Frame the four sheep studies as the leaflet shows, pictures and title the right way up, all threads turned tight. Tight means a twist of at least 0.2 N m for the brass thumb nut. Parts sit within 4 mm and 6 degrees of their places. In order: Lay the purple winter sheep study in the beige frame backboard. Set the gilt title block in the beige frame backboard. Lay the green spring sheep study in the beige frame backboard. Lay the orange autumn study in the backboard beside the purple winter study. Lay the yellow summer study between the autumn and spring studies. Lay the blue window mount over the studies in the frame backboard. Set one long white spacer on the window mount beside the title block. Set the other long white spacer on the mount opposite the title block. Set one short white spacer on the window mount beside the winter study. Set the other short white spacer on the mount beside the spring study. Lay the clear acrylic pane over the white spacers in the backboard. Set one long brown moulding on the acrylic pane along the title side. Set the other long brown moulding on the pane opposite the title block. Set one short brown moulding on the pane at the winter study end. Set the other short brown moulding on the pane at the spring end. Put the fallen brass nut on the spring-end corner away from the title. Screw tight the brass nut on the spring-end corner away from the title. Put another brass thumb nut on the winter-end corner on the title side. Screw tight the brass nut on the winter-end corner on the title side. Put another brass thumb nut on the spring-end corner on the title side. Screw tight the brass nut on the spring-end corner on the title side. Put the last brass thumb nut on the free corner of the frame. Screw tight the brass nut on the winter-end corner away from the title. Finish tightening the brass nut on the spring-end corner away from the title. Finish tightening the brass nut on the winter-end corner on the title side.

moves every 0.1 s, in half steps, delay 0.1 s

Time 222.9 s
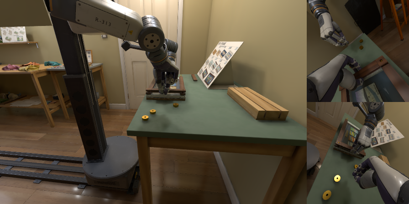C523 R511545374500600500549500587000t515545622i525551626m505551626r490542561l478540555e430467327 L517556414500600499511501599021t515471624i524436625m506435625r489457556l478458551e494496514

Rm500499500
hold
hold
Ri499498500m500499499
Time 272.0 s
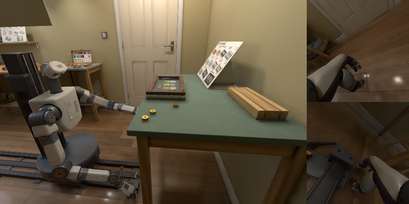C523 R453763414500600500597500477036t515521625i524572626m506573625r490540566l479539559e354681404 L459698561500600500520500402034t515478624i524429626m506429625r490459566l479461560e389649572

R512496498
R510496497
R506496499
R500492500
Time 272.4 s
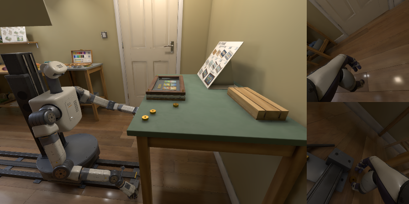C523 R455762413500600500597500478036t515521625i524572626m506573625r490540566l479539559e356681404 L459698561500600500520500402034t515478624i524429626m506429625r490459566l479461560e389649572

R494490501
R489490501
R491490500
R496492500
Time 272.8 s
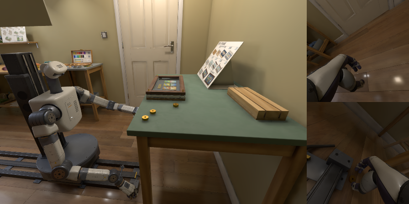C523 R453760414500600500597500478036t515521625i524572626m506573625r490540566l479539559e354681404 L459698561500600500520500402034t515478624i524429626m506429625r490459566l479461560e389649572

hold
hold
hold
R497518499
R497534499500502500500
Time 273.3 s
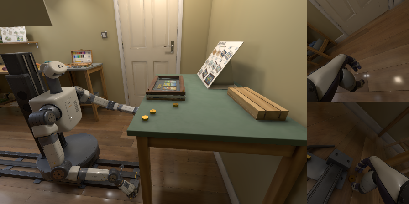C523 R453760414500600500597500478036t515521625i524572626m506573625r490540566l479539559e353681403 L458698561500600500520500402034t515478624i524429626m506429625r490459566l479461560e389649572

R497536499
R500526500
R500516500
hold
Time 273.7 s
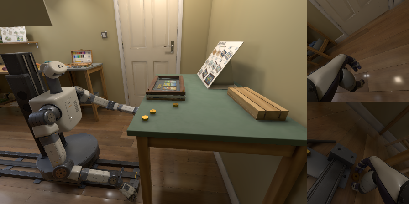C523 R453767414500600500597500477036t515521625i524572626m506573625r490540566l479539559e356681406 L458698561500600500520500402034t515478624i524429626m506429625r490459566l479461560e389649572

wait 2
R500502500
Rt500505500i500494500m500495500
hold
Rt500506500i500494500m500495500
Rt500507500i500494500m500495500
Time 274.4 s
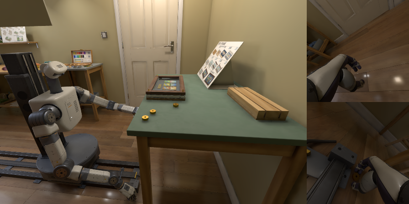C523 R453767414500600500597500477031t514522625i524567626m506568625r490540566l479539559e356681406 L458698561500600500520500402034t515478624i524429626m506429625r490459566l479461560e389649572

Ri500494500m500495500
Rt501509499i500494500m500495500
Rt501510499i500493500m500495500
Ri500493500m500495500
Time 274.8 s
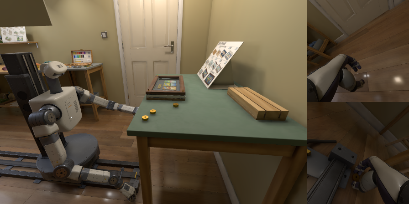C523 R453767414500600500597500477022t514524625i524561626m506563625r490540566l479539559e356681406 L458698561500600500520500402034t515478624i524429626m506429625r490459566l479461560e389649572

Rt501504499i499498499m500495500
Rt501506499i499496499m500499500
Rt501514496i498493497m500497498r500500499l500500499
Rt502522494i498489496m500494496r500500497l500500497
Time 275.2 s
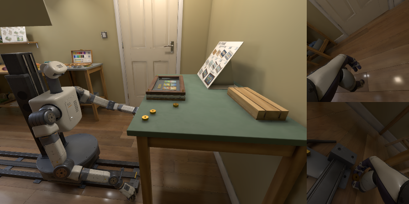C523 R453767414500600500597500477020t514525625i524559626m506560626r490540566l479539559e356681406 L458698561500600500520500402034t515478624i524429626m506429625r490459566l479461560e389649572

Rt503526492i497486495m500491495
Rr500500497
R498492501r500500497l501501498
R498476501l501501498
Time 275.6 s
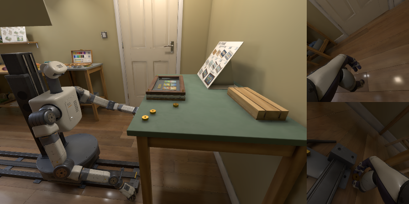C523 R453767414500600500597500477017t514527625i524559626m507560625r490540562l479539556e356681406 L458698561500600500520500402034t515478624i524429626m506429625r490459566l479461560e389649572

R500458500r500500497l501501498
R500448500r500500497l500500498
R500434500
R502416499r499501497l500500498
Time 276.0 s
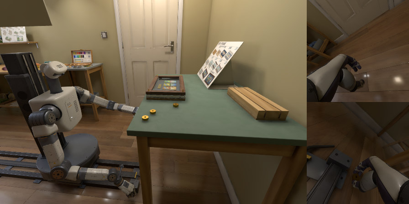C523 R452757414500600500597500477017t514527625i524559626m507560625r491540559l479540554e352681404 L459698561500600500520500402034t515478624i524429626m506429625r490459566l479461560e389649572

R502402504500498500500e485494467
R497402513501492502500
R495406530501482502500r500501499l500501499
R490414555500470500500
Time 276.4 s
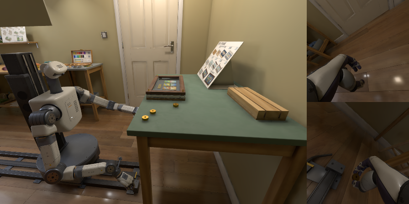C523 R452737415500600500598500480017t514527625i524559626m507560625r490541557l479540552e349680398 L459698561500600500520500402034t515478624i524429626m506429625r490459566l479461560e389649572

R487428574500460500500
R484438587501452502500r500502499
R483444594501446502500
R483446597500446500500
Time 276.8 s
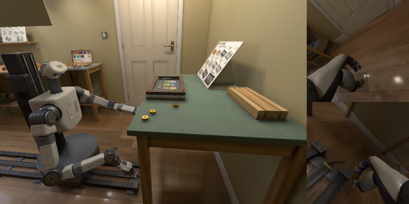C523 R449722432500600500599500511017t514527625i524559626m507560625r490543556l478541551e350678392 L458698561500600500520500402034t515478624i524429626m506429625r490459566l479461560e389649572

R484448596500446500500
R483446599501446502500
R483446599501446502500
R483446597503446501500
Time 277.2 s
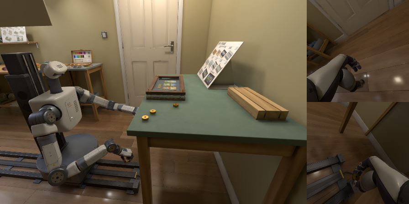C523 R445710452500600499587501549017t514527625i524559626m507560625r490543556l478541551e359676391 L459698561500600500520500402034t515478624i524429626m506429625r490459566l479461560e389649572

R484446596503446501500
R484446596502446499500
R487452588500452500500
R489460571501462502500
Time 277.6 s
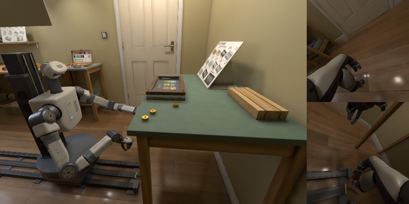C523 R442699473501600499561500579017t514527625i524559626m507560625r490543556l478541551e372673395 L459698561500600500520500402034t515478624i524429626m506429625r490459566l479461560e389649572

R493474544501474502500
R497490520
hold
R500500500
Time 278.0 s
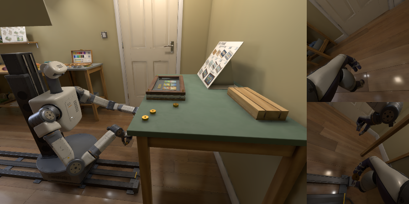C523 R441695481500600499548501588017t514527625i524559626m507560625r490543556l478541551e380671400 L459698561500600500520500402034t515478624i524429626m506429625r490459566l479461560e389649572

hold
R500498500 L500498500
R500492500e500494500 L500492500e500492500
R500484500e500484500 L501484502e500482500
R500476500e499476498 L501476502e500474500
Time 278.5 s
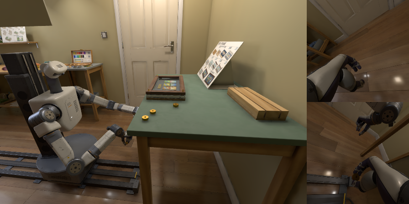C523 R441693481500600500549500587017t514527625i524559626m507560625r490543556l478541551e380670400 L459697561500600500520500402034t515478624i524429626m506429625r490459566l479461560e389648572

R500470500e499468498 L500470500e500468500
R500462500e500462500 L499462498e500462500
R500454500e500458500 L500454500e500458500
R500448500e503456501 L500448500e501456502
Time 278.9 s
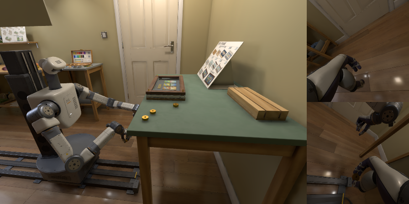C523 R441686481500600500549500587017t514527625i524559626m507560625r490543556l478541551e380664400 L459690561500600500520500402034t515478624i524429626m506429625r490459566l479461560e389642572

R500450500e503456501 L500452500e501456502
R502452499e502456499 L500454500e501456502
R502458499e500458500 L500458500e500458500
R500458500e500458500 L500458500e500458500
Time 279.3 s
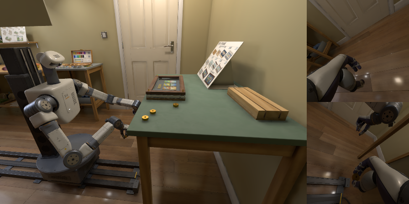C523 R441675481500600500549500587017t514527625i524559626m507560625r490543556l478541551e380654400 L459679561500600500520500402034t515478624i524429626m506429625r490459566l479461560e389632572

R500458500e500458500 L500460500e500458500
R500458500e500458500 L500458500e500458500
R500458500e500458500 L500458500e500458500
R500462500t504524493m499492497e499460498 L500462500e500460500
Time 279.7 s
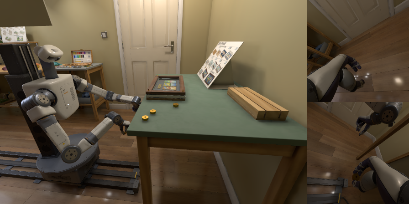C523 R441666481500600500549500587017t514527625i524559626m507560625r490543556l478541551e380645400 L459670561500600500520500402034t515478624i524429626m506429625r490459566l479461560e389623572

R500458500e500458500 L500460500e500460500
R500458500e500458500 L500458500e500460500
R500458500e500458500 L499458498e500458500
R500462500e497460499 L500462500e500460500
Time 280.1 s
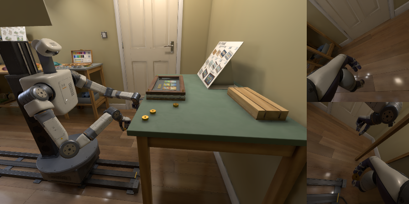C523 R441657481500600500549500587017t515528625i524560626m506560625r490543556l478541551e380636400 L459661561500600500520500402034t515478624i524429626m506429625r490459566l479461560e389614572

R500460500e500460500 L500458500e500460500
R500458500e500460500 L500458500e500460500
R500460500e500460500 L500460500e500460500
R500462500e500460500 L500462500e500460500
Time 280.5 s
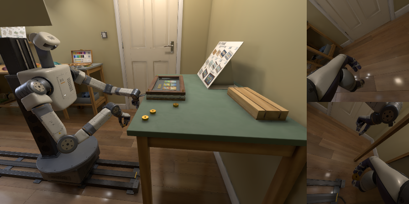C523 R441649481500600500549500587017t515528625i524560626m506560625r490543556l478541551e380628400 L459652561500600500520500402034t515478624i524429626m506429625r490459566l479461560e389605572

R500458500e500458500 L500460500e500458500
R500456500e500458500 L500456500e500458500
R500458500e500458500 L500458500e500458500
R500460500e500458500 L500460500e500460500
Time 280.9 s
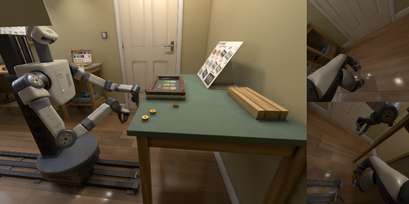C523 R441640481500600500549500587017t515528625i524560626m506560625r490543556l478541551e380619400 L459643561500600500520500402034t515478624i524429626m506429625r490459566l479461560e389597572

R500460500e500460500 L500462500e500460500
R500458500e500460500 L500458500e500460500
R500460500e500460500 L500460500e500460500
R500460500e500460500 L500460500e500460500
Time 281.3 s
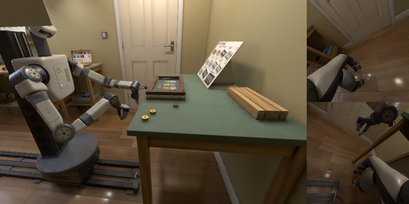C523 R441631481500600500549500587017t515528625i524560626m506560625r490543556l478541551e380610400 L459635561500600500520500402034t515478624i524429626m506429625r490459566l479461560e389588572

R500460500e500460500 L500460500e500460500
R500460500e500460500 L500460500e500460500
R500460500e500460500 L500462500e500460500
R500464500e497460499 L500464500e500460500
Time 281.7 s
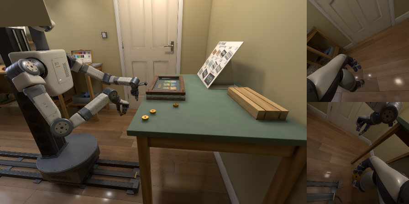C523 R441623481500600500549500587017t515528625i524560626m506560625r490543556l478541551e380601400 L459626561500600500520500402034t515478624i524429626m506429625r490459566l479461560e389579572

R500470500e496460500 L500470500e499462498
R500478500e496468500 L500478500e499470498
R500486500e497482499 L500486500e499484498
hold
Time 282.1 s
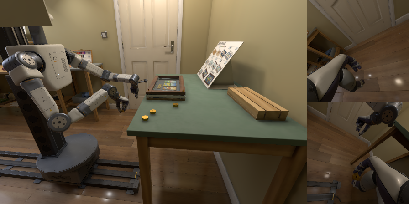C523 R441617481500600500549500587017t515528625i524560626m506560625r490543556l478541551e380593400 L459621561500600500520500402034t515478624i524429626m506429625r490459566l479461560e389571572

hold
Rt502523493
hold
hold
R500498500
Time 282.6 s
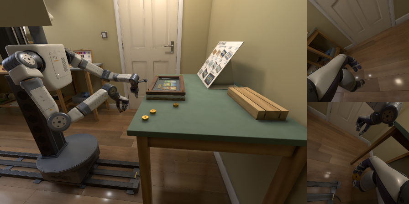C523 R441617481500600500549500587017t514528625i524560626m506560625r490543556l478541551e380593400 L459620561500600500520500402034t515478624i524429626m506429625r490459566l479461560e389571572

R500494500 L500494500
R500488500e500488500 L500488500e501488502
R500480500e498478501 L500480500e500478500
R500472500e498470501 L500472500e500470500
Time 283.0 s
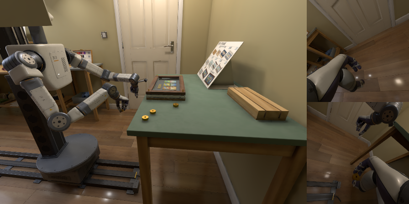C523 R441616481500600500549500587017t514528625i524559626m506560625r490543556l478541551e380592400 L459619561500600500520500402034t515478624i524429626m506429625r490459566l479461560e389570572

R500464500e500464500 L500466500e500464500
R500456500e502458499 L500458500e500460500
R500450500e502456499 L500450500e501456502
R500448500e503456501 L498448501e501456502
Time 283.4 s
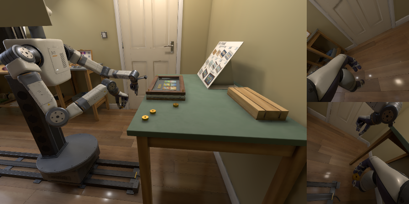C523 R441608481500600500549500587017t514528625i524559626m506560625r490543556l478541551e380584400 L459612561500600500520500402034t515478624i524429626m506429625r490459566l479461560e389562572

R500450500e503456501 L500450500e501456502
R501456502e502458499 L500456500e500458500
R500460500e500460500 L500460500e500460500
R500458500e500460500 L500460500e500460500
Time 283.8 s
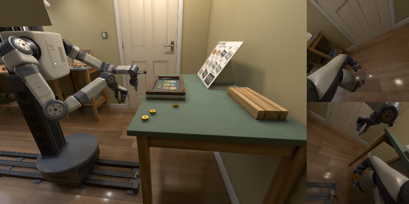C523 R441597481500600500549500587017t514528625i524559626m506560625r490543556l478541551e380575400 L459601561500600500520500402034t515478624i524429626m506429625r490459566l479461560e389553572

R500460500e500460500 L500460500e500460500
R500462500e499460498 L500462500e500460500
R500460500e500460500 L500460500e500460500
R500460500e500460500 L500460500e500460500
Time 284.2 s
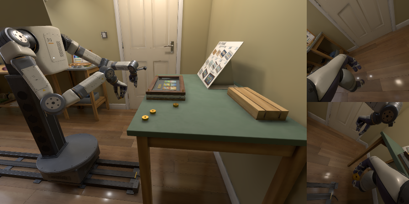C523 R441589481500600500549500587017t514528625i524559626m506560625r490543556l478541551e380566400 L459592561500600500520500402034t515478624i524429626m506429625r490459566l479461560e389544572

R500460500e500460500 L500460500e500460500
R500460500e499460498 L500460500e500460500
R500460500e500460500 L500460500e500460500
R500460500e498460501 L500460500e500460500
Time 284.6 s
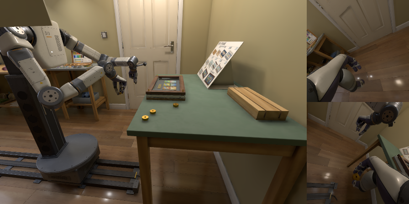C523 R441580481500600500549500587017t514528625i524559626m506560625r490543556l478541551e380558400 L459584561500600500520500402034t515478624i524429626m506429625r490459566l479461560e389536572

R500458500e500458500 L500458500e500458500
R500458500e500458500 L500458500e500458500
R500460500e500458500 L500460500e500460500
R500460500e500460500 L500460500e500460500
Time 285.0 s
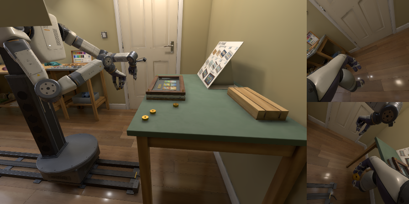C523 R441571481500600500549500587017t514528625i524559626m506560625r490543556l478541551e380549400 L459575561500600500520500402034t515478624i524429626m506429625r490459566l479461560e389527572

R500458500e500460500 L500460500e500460500
R500456500e500460500 L500458500e500458500
R500460500e500460500 L498462501e500460500
R500462500e499460498 L500460500e500460500
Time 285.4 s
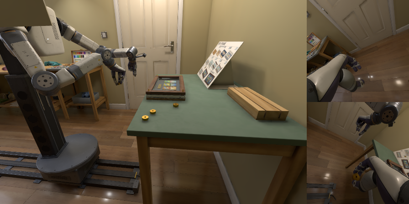C523 R441562481500600500549500587017t514528625i524559626m506560625r490543556l478541551e380540400 L459566561500600500520500402034t515478624i524429626m506429625r490459566l479461560e389518572

R500462500e499460498 L500460500e500460500
R500458500e500460500 L500458500e500458500
R500458500e500458500 L500458500e500458500
R500460500e500458500 L500460500e500458500
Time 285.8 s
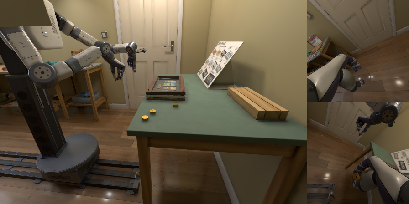C523 R441554481500600500549500587017t514528625i524559626m506560625r490543556l478541551e380532400 L459557561500600500520500402034t515478624i524429626m506429625r490459566l479461560e389509572

R500458500e500458500 L499458498e500458500
R500458500e500458500 L500460500e500460500
R500458500e498458501 L500460500e500460500
R500466500e496460500 L500466500e499460498
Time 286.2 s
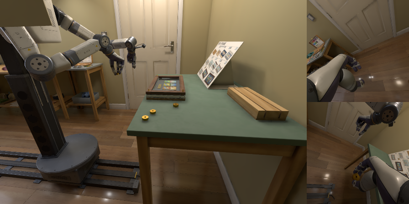C523 R441545481500600500549500587017t514528625i524559626m506560625r490543556l478541551e380523400 L459549561500600500520500402034t515478624i524429626m506429625r490459566l479461560e389500572

R500474500e496464500 L500474500e499464498
R500482500e497476499 L500482500e499476498
R500490500e499490498 L500490500
hold
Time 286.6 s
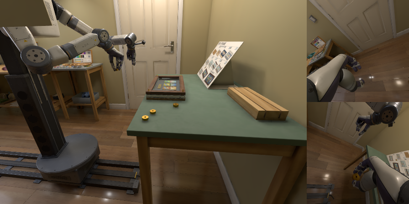C523 R441539481500600500549500587017t514528625i524559626m506560625r490543556l478541551e380515400 L458543561500600500520500402034t515478624i524429626m506429625r490459566l479461560e389493572

R500498500
hold
hold
B502499500
B509498500
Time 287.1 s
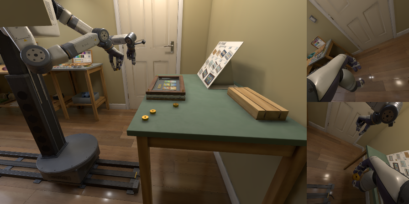C523 R441539481500600500549500587017t514528625i524559626m506560625r490543556l478541551e380515400 L459542561500600500520500402034t515478624i524429626m506429625r490459566l479461560e389493572

B519496500
Rt504522493m499491496 B529494500
B538493500
B546491499
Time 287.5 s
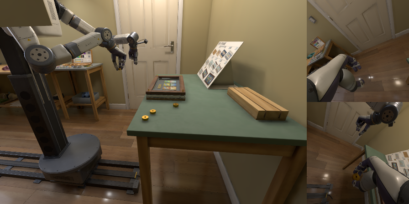C523 R447538480500600500549500587017t514528625i524559626m506560625r490543556l478541551e387515399 L465542560500600500520500402034t515478624i524429626m506429625r490459566l479461560e396493571

B553489499
B559488499
B564487500
B566487500
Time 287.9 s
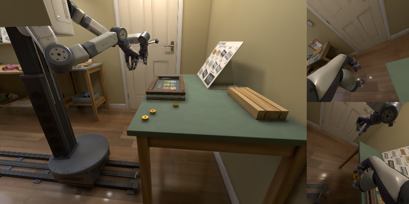C523 R470539476500600500549500587017t515528625i524560626m505560625r490543556l478541551e409515396 L488542557500600500520500402034t515478624i524429626m506429625r490459566l479461560e419493568

B566487499
B567487499
B566487500
Rt502522493i498485494m500493497 B561487500
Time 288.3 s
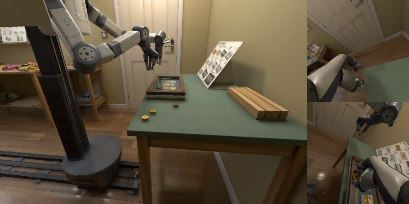C523 R500539473500600500549500587017t515528625i524560626m505560625r490543556l478541551e438515392 L518542553500600500520500402034t515478624i524429626m506429625r490459566l479461560e449493564

B557489499
B551491499
Ri496487495m501492497 B543491500
B535492500
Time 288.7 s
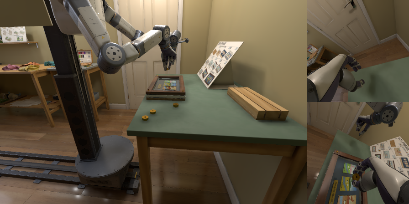C523 R526539469499600500549500587016t514528625i526558626m505560625r490543556l478541551e464515389 L544543549500600500519500402034t515478624i524429626m506429625r490459566l479461560e474493561

B527495500
B518497500
hold
Rm499490496
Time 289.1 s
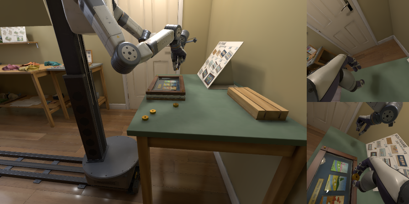C523 R538539467499600500549500587017t514528625i525558626m506560626r490543556l478541551e476515387 L556542548500600500519500402034t515478624i524429626m506429625r490459566l479461560e487493559

hold
hold
hold
hold
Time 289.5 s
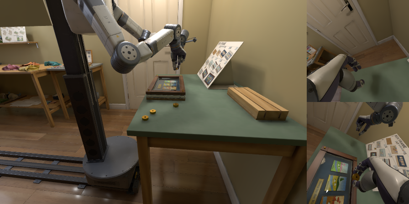C523 R537538467500600500549500587016t514528625i525558626m505560626r490543556l478541551e476515387 L555542548500600500519500402034t515478624i524429626m506429625r490459566l479461560e486493559

R513510525 B500500500
R524518551
R534524575
R541528589e548480563
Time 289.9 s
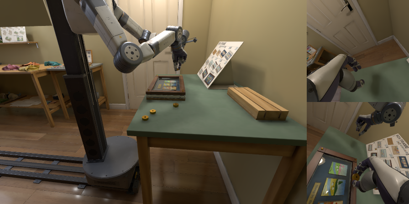C523 R540541472499600500549500587016t514528625i525558626m505560626r490543556l478541551e478515392 L556542548500600500519500402034t515478624i524429626m506429625r490459566l479461560e486493559

R546532593t505523493m500491496e551474568
R547532586
R532532567
R518528540
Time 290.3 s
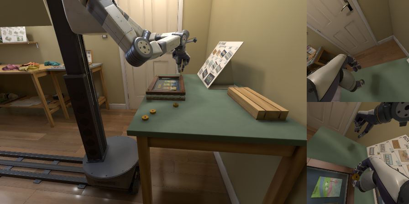C523 R550548491499600499549501587016t515528625i525558626m505560625r490543556l478541551e488511407 L556542548500600500519500402034t515478624i524429626m506429625r490459566l479461560e486493559

R507518519
R504506507
hold
hold
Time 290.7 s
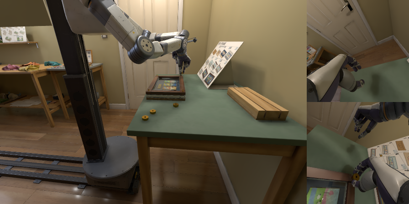C523 R552552497500600500549501587017t515528625i525559626m505560625r490543556l478541551e489509413 L556542548500600500519500402034t515478624i524429626m506429625r490459566l479461560e486493559

R500500500
hold
hold
R497502499502498499500
R495504498t502523493i496486495
